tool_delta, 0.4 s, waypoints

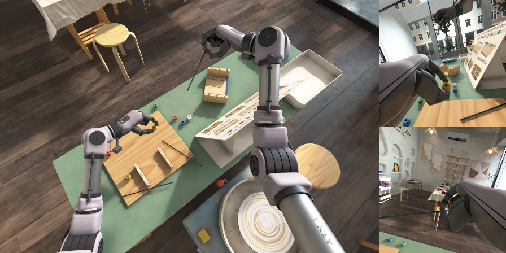R 53 454 503, -66 75 9, -45 -48 76, 0, tips 15 40 108, 21 52 109, 5 44 67, -12 42 59, -27 39 54. L -147 673 321, 63 77 13, -44 48 -76, 9, tips 15 -28 124, 21 -59 125, 5 -45 65, -12 -42 57, -28 -40 53. Base. Head 0 65. Camera 806, 0 90 43, 100 0 0

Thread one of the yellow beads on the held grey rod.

R500500500t503502499i500497498m500500500r500500499l500500500 L552452490528501523491t502490498i499510497m500500499r500499499l500499499 B500500500
